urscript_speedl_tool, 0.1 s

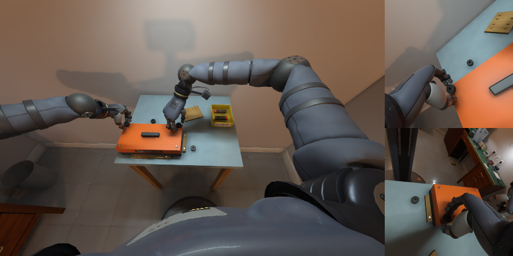R -63 475 353, 5 100 6, -65 8 -76, 34, tips 15 22 124, 24 71 125, 7 71 125, -10 41 66, -22 39 59. L -309 476 360, -1 100 -8, -6 -8 -99, 34, tips 15 -22 125, 23 -72 125, 6 -72 125, -10 -40 66, -22 -39 59. Base. Head -14 55. Camera 562, 0 82 57, 100 0 0

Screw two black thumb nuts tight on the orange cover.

speedl(in_tool([-0.005, 0.006, 0.005, 0.06, -0.23, -2.10]), a=5) # right
rq_move(165) # right
set_thumb([0.000, 0.000, 0.000]) # right
set_index([0.000, 0.000, 0.000]) # right
set_middle([0.000, 0.000, 0.000]) # right
set_ring([0.000, 0.000, 0.000]) # right
set_little([0.000, 0.000, 0.000]) # right
speedl(in_tool([-0.002, 0.003, 0.004, 0.01, 0.16, -2.05]), a=5) # left
rq_move(164) # left
set_thumb([0.000, 0.000, 0.000]) # left
set_index([0.000, 0.000, 0.000]) # left
set_middle([0.000, 0.000, 0.000]) # left
set_ring([0.000, 0.000, 0.000]) # left
set_little([0.000, 0.000, 0.000]) # left
set_base([0.000, 0.000, 0.00])
set_head([0.00, 0.00])
